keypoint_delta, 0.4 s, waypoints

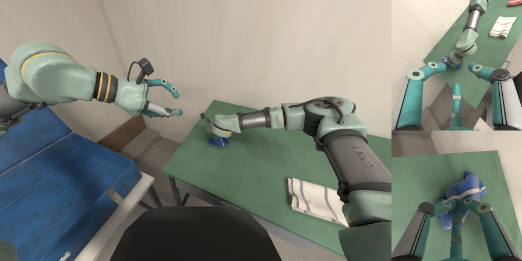R 99 484 537, -1 72 70, 95 -21 24, 0, tips 0 -9 144, 7 3 144, -7 3 143. L -67 206 332, 74 53 42, 51 -4 -86, 50, tips 0 33 147, 28 -16 147, -28 -16 147. Base. Head 0 42. Camera 1375, 0 67 74, 100 0 0

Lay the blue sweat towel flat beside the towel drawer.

R516338495457513478523519482t500525481i468483470m531483471 L500500500500500500500500500i500500500m500500500 B500500500
